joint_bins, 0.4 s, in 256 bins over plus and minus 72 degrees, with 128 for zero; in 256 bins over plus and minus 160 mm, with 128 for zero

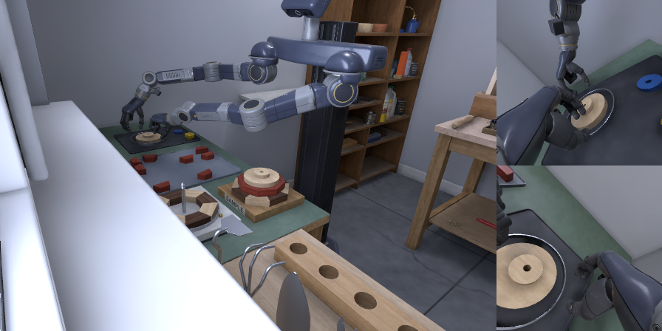R joints 71 83 -92 47 111 -54 -44, 553 -562 41, 0 0 -100, 98 20 0, 45, tips 15 17 124, 24 77 125, 7 77 125, -10 40 66, -22 39 59. L joints -36 73 -76 28 90 -19 -22, 494 -403 50, 15 -41 -90, -31 84 -44, 23, tips 15 -28 124, 24 -67 125, 7 -66 125, -10 -40 66, -22 -39 59. Torso joints 482. Base. Camera 987 905 533, -55 -72 -42, -81 59 4

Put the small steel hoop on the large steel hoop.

128 126 125 127 130 132 126 119 128 128 128 128 128 128 128 128 128 128 128 128 128 128 128 125 124 136 122 135 128 111 63 128 128 128 128 128 128 128 128 128 128 128 128 128 128 128 128 128 128 128
